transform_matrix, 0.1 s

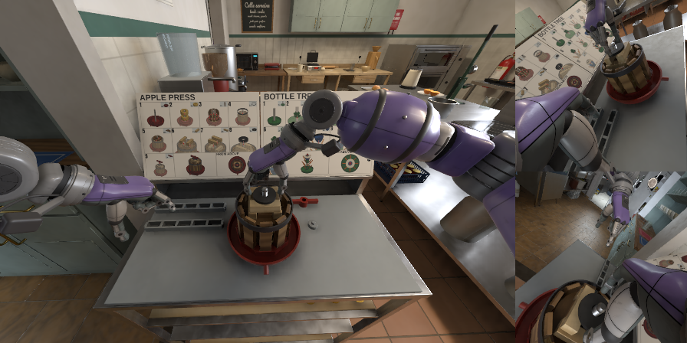R 438 -101 215, 1 -1 -100, 17 98 -1, 43, tips 16 7 125, 16 87 125, 6 44 65, -10 42 58. L 415 168 198, 0 0 -100, -57 82 0, 59, tips 15 4 124, 15 -98 125, 6 -44 74, -10 -40 66. Base. Head -12 38. Camera 137 -18 518, 77 -16 -61, -21 -98 0
right matrix: -0.985 0.173 0.007 0.438 0.173 0.985 -0.007 -0.101 -0.008 -0.005 -1.000 0.215; gripper: 0.043; thumb: 0.016 0.007 0.125; index: 0.016 0.087 0.125; middle: 0.006 0.044 0.065; ring: -0.010 0.042 0.058
left matrix: -0.818 -0.575 -0.003 0.415 -0.575 0.818 -0.004 0.168 0.004 -0.001 -1.000 0.198; gripper: 0.059; thumb: 0.015 0.004 0.124; index: 0.015 -0.098 0.125; middle: 0.006 -0.044 0.074; ring: -0.010 -0.040 0.066
base: 0.000 0.000 0.000
head: -0.210 0.662

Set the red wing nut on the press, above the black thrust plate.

right matrix: -0.986 0.164 0.007 0.443 0.164 0.986 -0.007 -0.108 -0.008 -0.006 -1.000 0.229; gripper: 0.047; thumb: 0.016 0.004 0.125; index: 0.016 0.090 0.125; middle: 0.006 0.043 0.072; ring: -0.010 0.040 0.064
left matrix: -0.818 -0.575 -0.003 0.415 -0.575 0.818 -0.004 0.168 0.004 -0.002 -1.000 0.198
head: -0.208 0.663
